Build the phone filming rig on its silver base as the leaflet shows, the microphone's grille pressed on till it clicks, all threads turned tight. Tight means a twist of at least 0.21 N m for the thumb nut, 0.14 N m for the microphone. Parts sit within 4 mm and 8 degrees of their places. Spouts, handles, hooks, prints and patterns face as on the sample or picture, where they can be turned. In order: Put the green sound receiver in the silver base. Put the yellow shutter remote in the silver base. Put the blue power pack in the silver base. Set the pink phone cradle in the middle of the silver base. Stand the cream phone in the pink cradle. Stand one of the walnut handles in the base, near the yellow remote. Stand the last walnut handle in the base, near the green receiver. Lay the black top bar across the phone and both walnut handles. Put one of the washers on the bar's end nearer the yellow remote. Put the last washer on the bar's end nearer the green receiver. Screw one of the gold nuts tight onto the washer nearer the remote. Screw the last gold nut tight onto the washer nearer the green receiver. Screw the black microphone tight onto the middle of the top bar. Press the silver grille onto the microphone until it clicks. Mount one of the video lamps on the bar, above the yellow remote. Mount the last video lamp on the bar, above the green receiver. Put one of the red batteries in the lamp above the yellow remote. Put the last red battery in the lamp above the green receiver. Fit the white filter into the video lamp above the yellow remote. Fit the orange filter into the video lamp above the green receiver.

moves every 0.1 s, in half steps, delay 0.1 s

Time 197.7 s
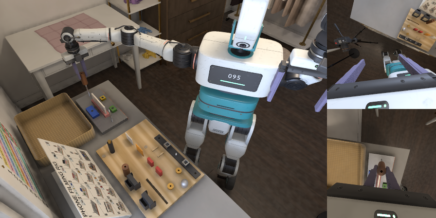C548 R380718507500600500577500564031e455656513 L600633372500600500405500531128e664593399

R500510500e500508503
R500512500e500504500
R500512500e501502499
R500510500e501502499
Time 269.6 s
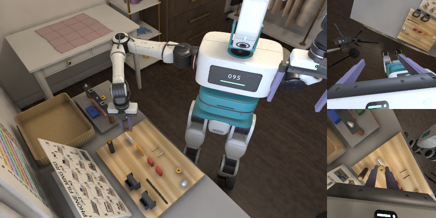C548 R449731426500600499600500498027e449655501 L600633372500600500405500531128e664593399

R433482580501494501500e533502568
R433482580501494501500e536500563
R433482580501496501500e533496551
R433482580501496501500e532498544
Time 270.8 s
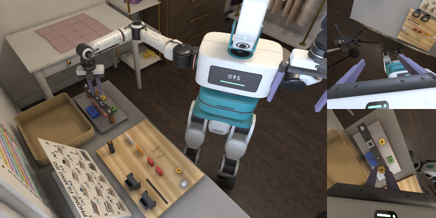C548 R404719479500600499600500509027e464655524 L600633372500600500405500531128e664593399

R434482578501494501500e487496487
R434484578501494501500e480500480
R433488577
R435496571501496501500
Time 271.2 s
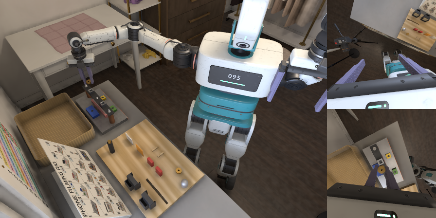C548 R389716496501600499599500513027e460654520 L600633372500600500405500531128e664593399

R450516557
R463536542503496503500
R476544524
R489544511
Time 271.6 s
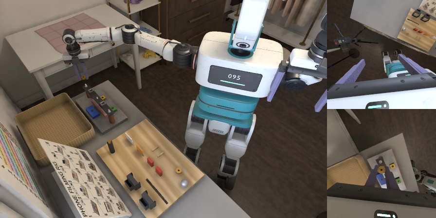C548 R381722506500600500599500515027e456655514 L600633372500600500405500531128e664593399

R496538504
R499530501500500500500
R499516499
hold
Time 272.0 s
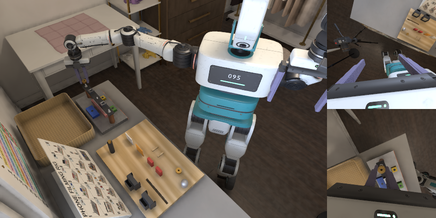C548 R380729507500600500599500516027e455656513 L600633372500600500405500531128e664593399

R501500499
hold
hold
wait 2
R500502500
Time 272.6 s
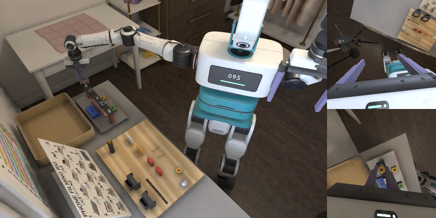C548 R380729507500600500599500515027e455656513 L600633372500600500405500531128e664593399

R500506503
R500508503
R500508500
R500508500
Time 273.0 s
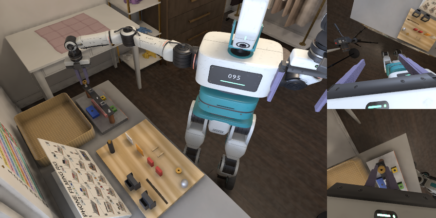C548 R380730507500600500599500515027e455656513 L600633372500600500405500531128e664593399

R500508500
R500510500
R500510500
R500508500
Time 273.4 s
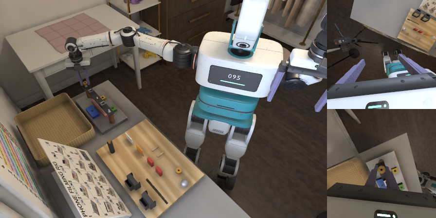C548 R380732507500600500599500515027e455657513 L600633372500600500405500531128e664593399

R500508500
R500508500
R500508500
R501506501
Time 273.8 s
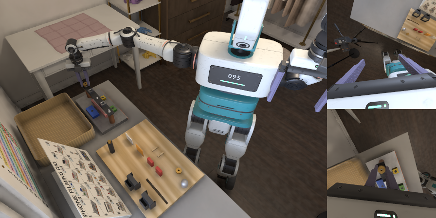C548 R380734507500600500599500515027e455657512 L600633372500600500405500531128e664593399

hold
hold
R501504501500546500500e501506501
R501502501500592500500
R501502501500608500500
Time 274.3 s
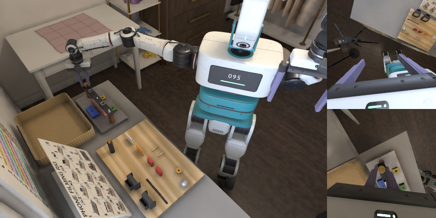C548 R380734507500600500600500492027e455658512 L600633372500600500405500531128e664593399

R501502501500608500500
R501502501500608500500e500504500
R501502501500610500500
R501502501500610500500
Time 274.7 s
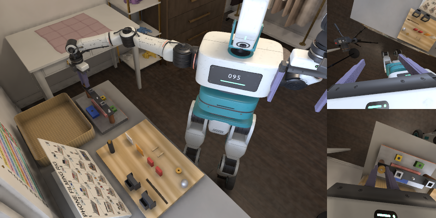C548 R380734507500600500562500422027e455657512 L600633372500600500405500531128e664593399

R501502501500608500500
R501502501500608500500
R501502501500608500500e499502501
R501502501500608500500
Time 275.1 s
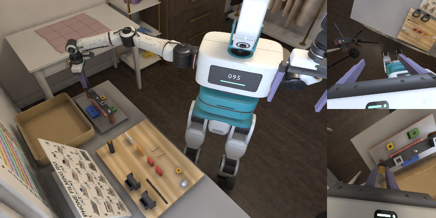C548 R380734507500600500485500401027e455657512 L600633372500600500405500531128e664594399

R501502501500608500500
R501502501500608500500e500500503
R501500501500610500500
R501500501500610500500
